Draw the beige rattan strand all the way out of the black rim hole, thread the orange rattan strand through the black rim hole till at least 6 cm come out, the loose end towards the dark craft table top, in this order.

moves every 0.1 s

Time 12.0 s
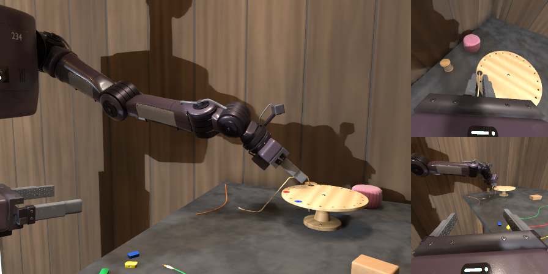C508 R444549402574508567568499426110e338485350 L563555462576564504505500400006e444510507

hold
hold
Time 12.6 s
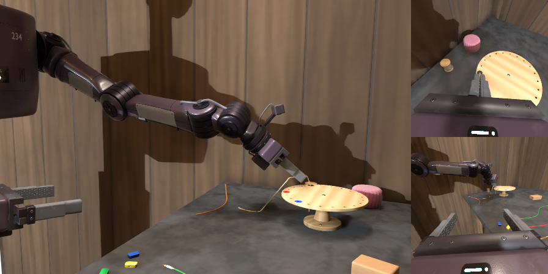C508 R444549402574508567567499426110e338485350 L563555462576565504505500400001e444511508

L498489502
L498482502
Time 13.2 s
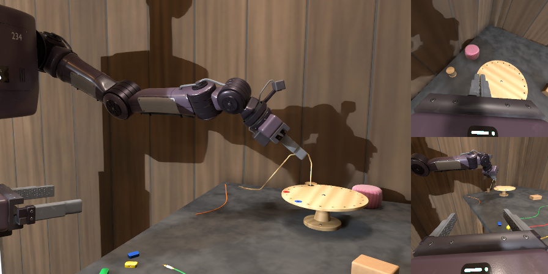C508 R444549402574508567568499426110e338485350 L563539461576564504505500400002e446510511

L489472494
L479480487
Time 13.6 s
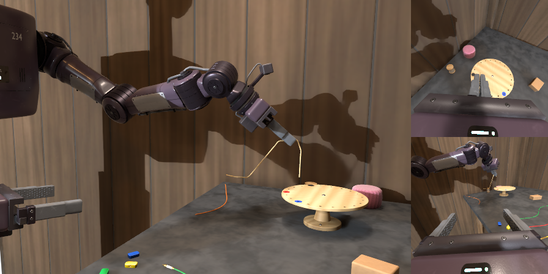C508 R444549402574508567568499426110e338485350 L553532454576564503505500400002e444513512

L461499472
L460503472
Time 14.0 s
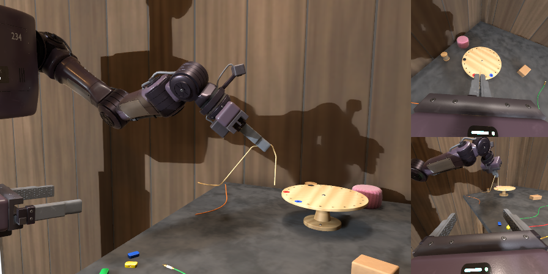C508 R444549402574508567568499426110e338485350 L536534442576564504505500400002e442517510

L470526480
L476531485
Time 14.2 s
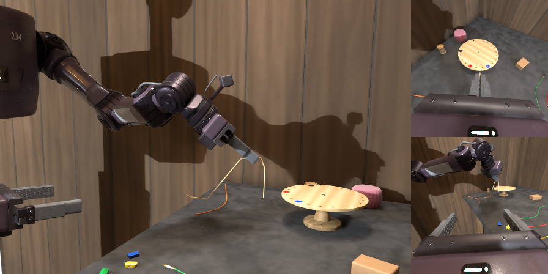C508 R444549402574508567568499426110e338485350 L530541437576564504505500400002e440518510

L482532489
L488530493
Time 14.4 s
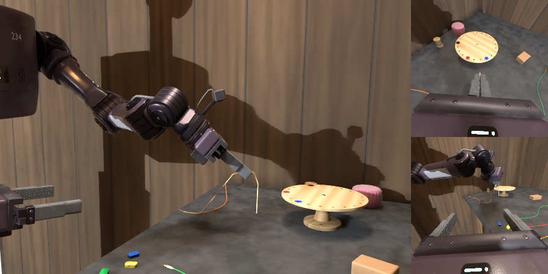C508 R444549402574508567567499426110e338485350 L527548435576564504505500400002e438520509

L493524497
L497516500
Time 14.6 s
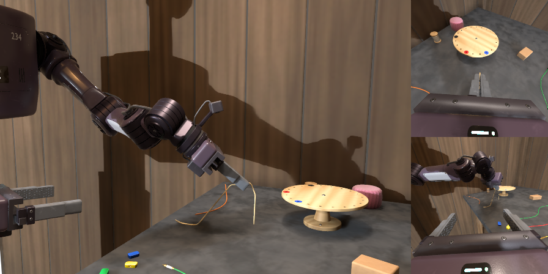C508 R444549402574508567567499426110e338485350 L526553434576565504505500400002e437522508

L499508501
L499503501
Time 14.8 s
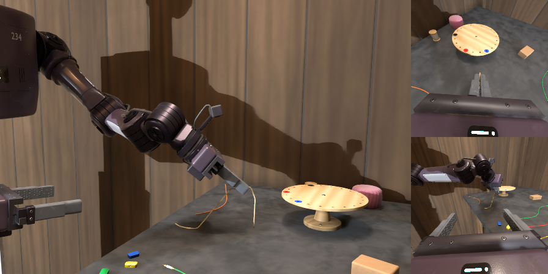C508 R444549402574508567567499426110e338485350 L526555434576565504505500400002e436522508

L499501501
hold
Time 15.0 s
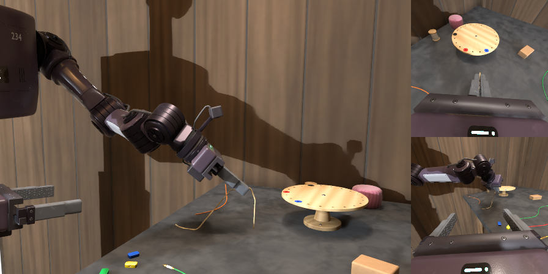C508 R444549402574508567567499426110e338485350 L526555434576565504505500400002e436522508

hold
L499499502500500500524
hold
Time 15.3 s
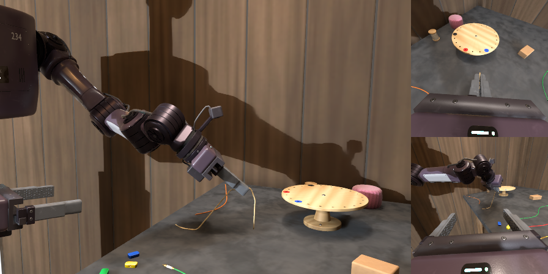C508 R444549402574508567567499426110e338485350 L526555434576565504505500400002e436522508

hold
hold
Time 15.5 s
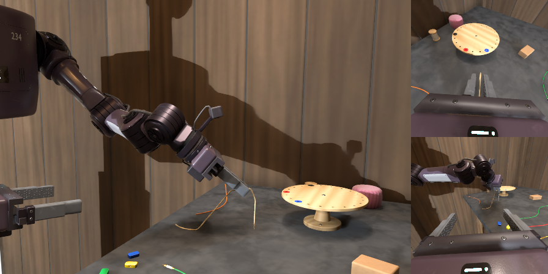C508 R444549402574508567568499426110e338485350 L526555434576565504505500400023e436522508

hold
hold
hold
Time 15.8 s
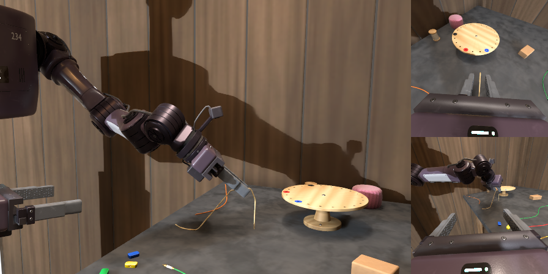C508 R444549402574508567567499426110e338485350 L526555434576565504505500400026e436522508

L499500506e498502499
L499501513e498506506
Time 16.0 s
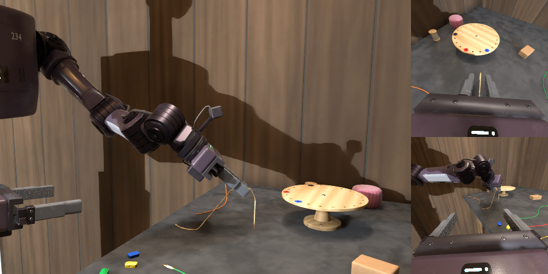C508 R444549402574508567567499426110e338485350 L526555435576565504505500400026e436523508

L498506522e498509516
L498510529e497512522
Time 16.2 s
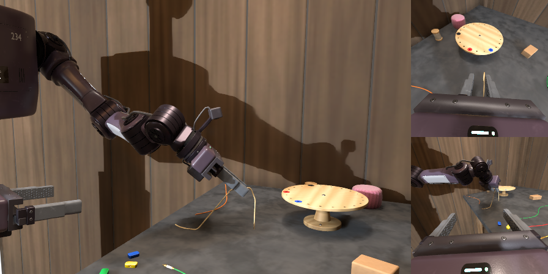C508 R444549402574508567567499426110e338485350 L525556439576565504505500400026e435525512

L498517531
L498521529
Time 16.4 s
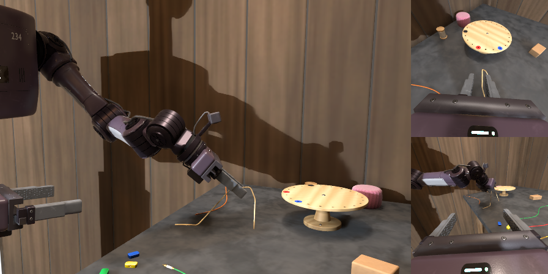C508 R444549402574508567568499426110e338485350 L525560446576565504505500400026e434528518

L498521527
L498518525
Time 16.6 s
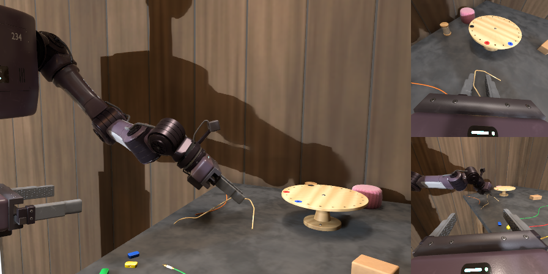C508 R444549402574508567568499426110e338485350 L525565452576565504505500400026e432531523

L498511519
L498504513
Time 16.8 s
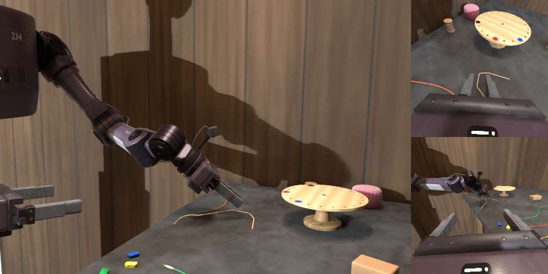C508 R444549402574508567568499426110e338485350 L524568456576565504505500400026e431532527

L499501508
L499500503
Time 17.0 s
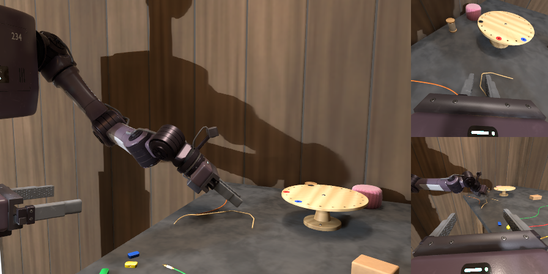C508 R444549402574508567568499426110e338485350 L524568458576565504505500400026e431533528

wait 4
L500499501
hold
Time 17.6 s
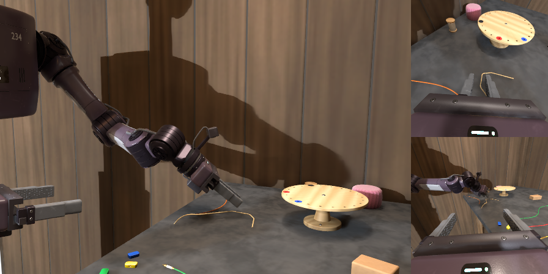C508 R444549402574508567567499426110e338485350 L525568458576565504505500400026e431533528

hold
hold
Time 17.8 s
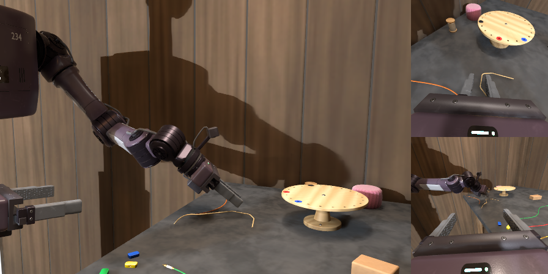C508 R444549402574508567567499426110e338485350 L525568458576565504505500400026e431533528

L499493501
L499486501500499500500
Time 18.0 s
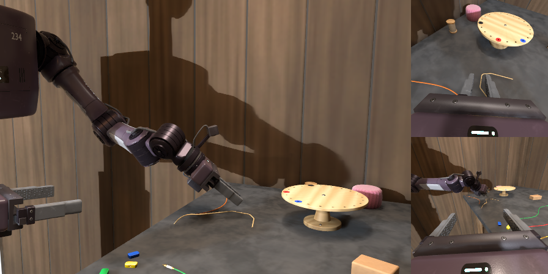C508 R444549402574508567568499426110e338485350 L525566457576565504505500400026e431533528

L499478504499497501500
L499475508497493503500
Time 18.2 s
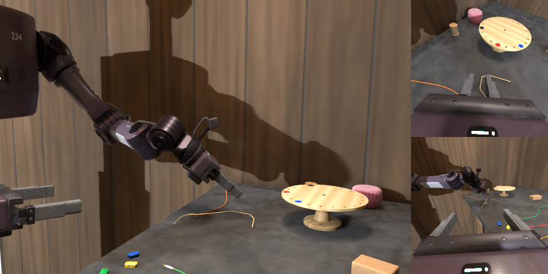C508 R444549402574508567568499426110e338485350 L524561458575566506508499400026e432532528

L499481517493486506500
L497491524491479509500
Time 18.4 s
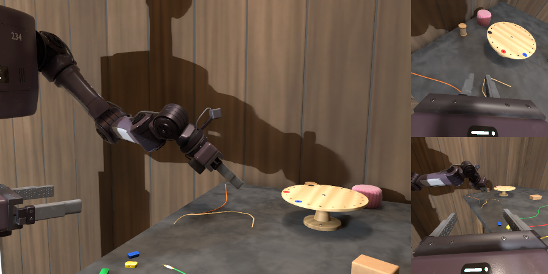C508 R444549402574508567568499426110e338485350 L524558462571570511521494402026e433531528

L496499530489474511500
L496502532488472512500
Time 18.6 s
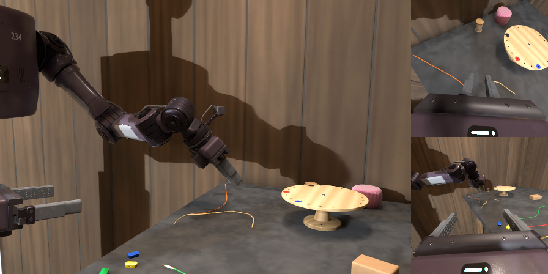C508 R444549402574508567568499426110e338485350 L524558469561577518541488410026e434530527

L495504532488471512500
L495505532487470513500
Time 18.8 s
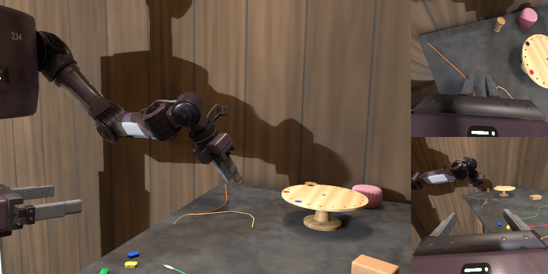C508 R444549402574508567567499426110e338485350 L523560476549584522562485423026e434529525

L494505531487471513500
L494505531488471513500
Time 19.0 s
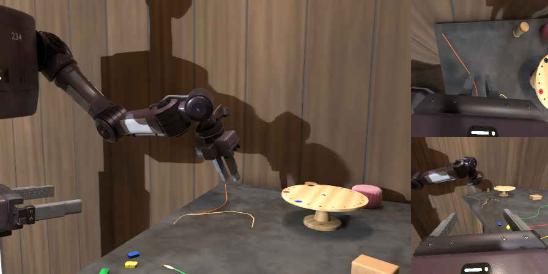C508 R444549402574508567567499426110e338485350 L521561482535591523578485440026e435528524

L494504531488471513500e508490491
L494503529487471513500
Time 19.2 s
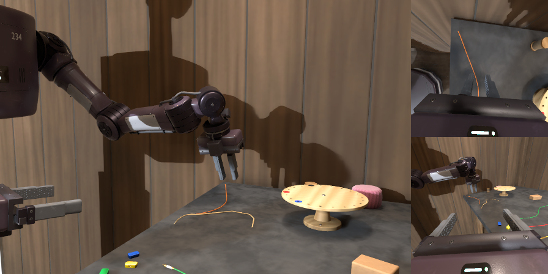C508 R444549402574508567567499426110e338485350 L520562489521596520591489460026e436527523

L495503526488473512500
L495502524490475510500
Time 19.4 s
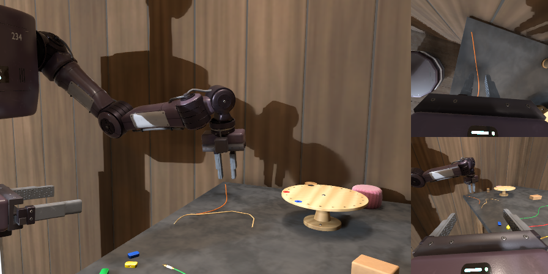C508 R444549402574508567567499426110e338485350 L520563494509599514598494480026e438525522

L496501519493482508500
L498501512495489505500
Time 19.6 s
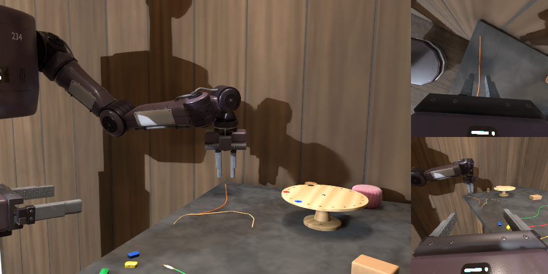C508 R444549402574508567567499426110e338485350 L519563498502600510600499493026e439524522

L499500506498495502500
L499499502
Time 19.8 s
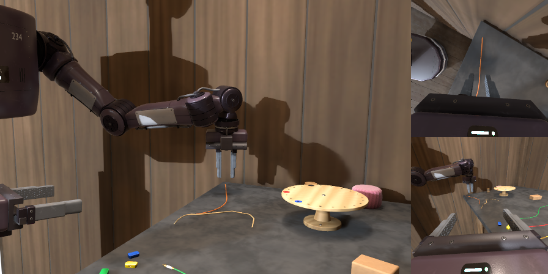C508 R444549402574508567568499426110e338485350 L519563498500600509600500495026e439523522

L499499501500500500500
hold
L499500502500500500489
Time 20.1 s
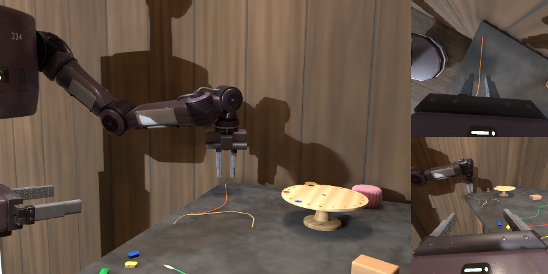C508 R444549402574508567567499426110e338485350 L519563498500600509600500495026e439523522

L499504501
L499510500500499500500
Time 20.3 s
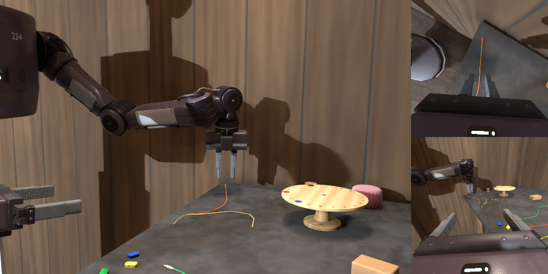C508 R444549402574508567568499426110e338485350 L519564498500600509600500496026e439523522

L500517499
L501522498500499500500
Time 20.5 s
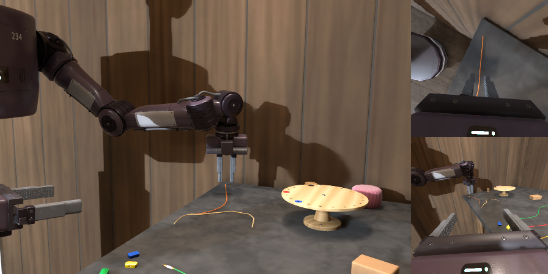C508 R444549402574508567567499426110e338485350 L519568498500600509600500496015e439524520

L500521498
L499516500500499499500
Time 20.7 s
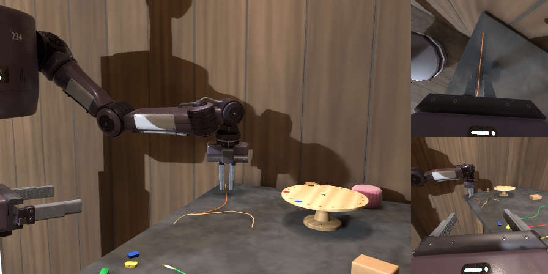C508 R444549402574508567567499426110e338485350 L519573497499600509600501497015e438524518

L499509501
L499504501
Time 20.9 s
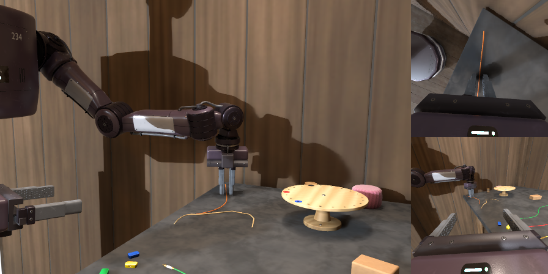C508 R444549402574508567567499426110e338485350 L519575497500600509600500498015e437525517

hold
hold
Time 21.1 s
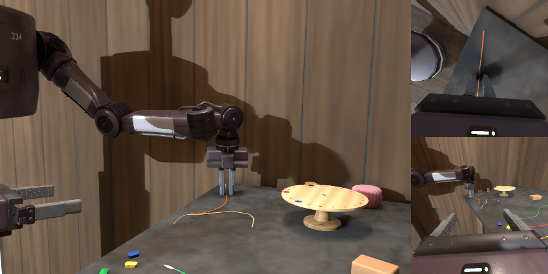C508 R444549402574508567568499426110e338485350 L520575497500600509600500498015e437525517

hold
hold
L499500501500500500496
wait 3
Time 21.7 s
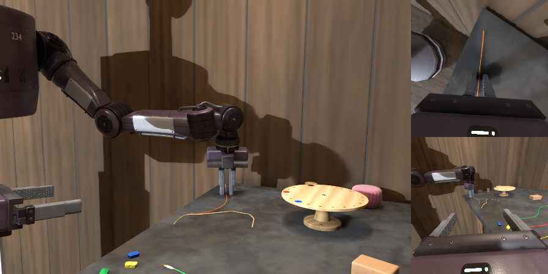C508 R444549402574508567567499426110e338485350 L520575497500600509600500498015e437525517

hold
L499500501500500500497
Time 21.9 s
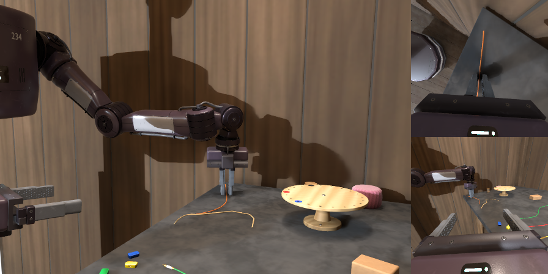C508 R444549402574508567567499426110e338485350 L519575497500600509600500498011e437525517

hold
L499500501500500500497
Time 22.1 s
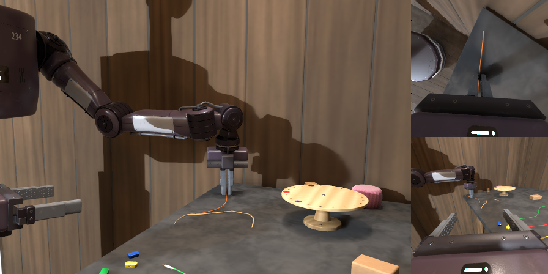C508 R444549402574508567567499426110e338485350 L520575497500600509600500498006e437525517

hold
hold
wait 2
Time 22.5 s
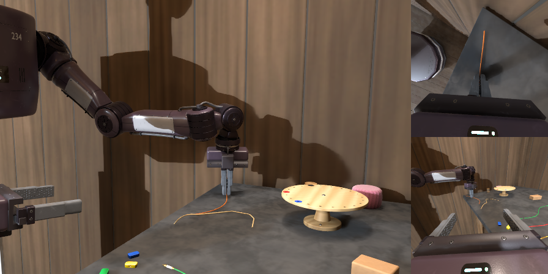C508 R444549402574508567567499426110e338485350 L520575497500600509600500498002e437525517

L498500501499500500506
Le498503501
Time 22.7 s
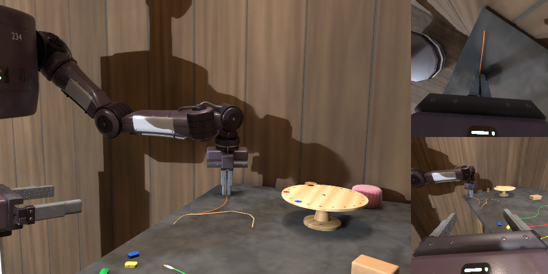C508 R444549402574508567567499426110e338485350 L519575497500600509600500498002e437525517

Le496506504
L499500502e495506505
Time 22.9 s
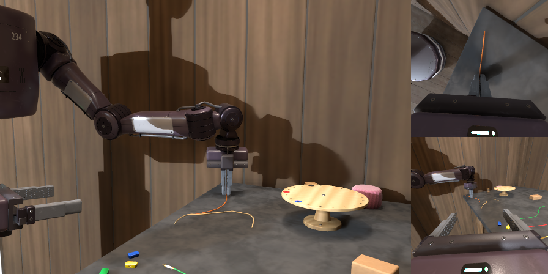C508 R444549402574508567567499426110e338485350 L519575497500600509600500497002e436526518

Le496505504
hold
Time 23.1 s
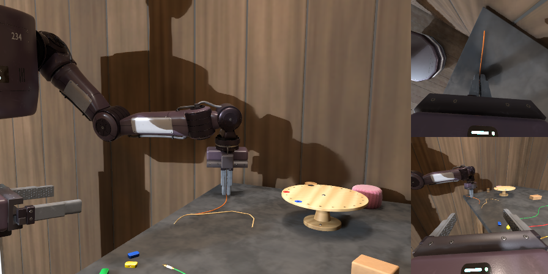C508 R444549402574508567567499426110e338485350 L519575497500600509600500498002e435528519

Le497503502
hold
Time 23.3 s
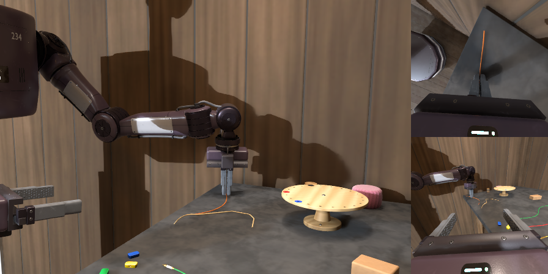C508 R444549402574508567567499426110e338485350 L519575497500600509600500498002e434529520

hold
Le500501501
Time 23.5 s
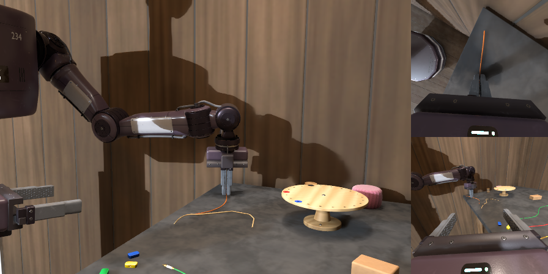C508 R444549402574508567568499426110e338485350 L519575497500600509600500498002e434529520

hold
hold
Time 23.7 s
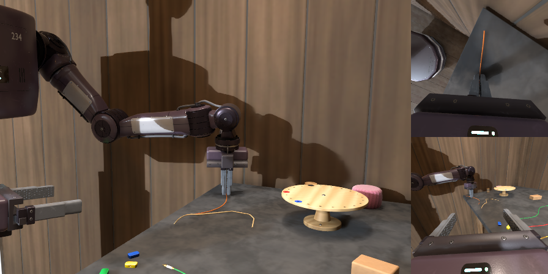C508 R444549402574508567568499426110e338485350 L519575497500600509600500498002e433530520

L499496499499499500500
L498491498499498499500
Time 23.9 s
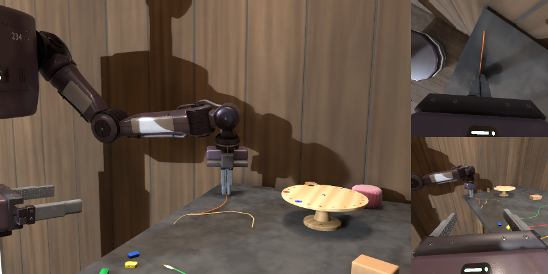C508 R444549402574508567568499426110e338485350 L519574497500600508600500499002e433530520

L499482494498496497500
L501474490498493494500
